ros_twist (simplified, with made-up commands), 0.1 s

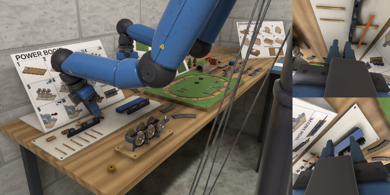R 513 -202 111, -4 8 -100, -76 -65 -2, 40. L 508 74 71, -18 -38 -91, 91 -42 -1, 17. Base. Camera 33 772 460, 34 -86 -37, -93 -37 0

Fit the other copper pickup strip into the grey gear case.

right_twist: {linear: {x: -0.044, y: -0.283, z: -0.003}, angular: {x: -0.17, y: -0.12, z: 0.42}}
right_gripper: {position: 0.040}
left_twist: {linear: {x: 0.098, y: -0.156, z: -0.021}, angular: {x: -0.28, y: 0.11, z: 0.31}}
left_gripper: {position: 0.017}
cmd_vel: {linear: {x: 0.000, y: 0.000}, angular: {z: 0.00}}
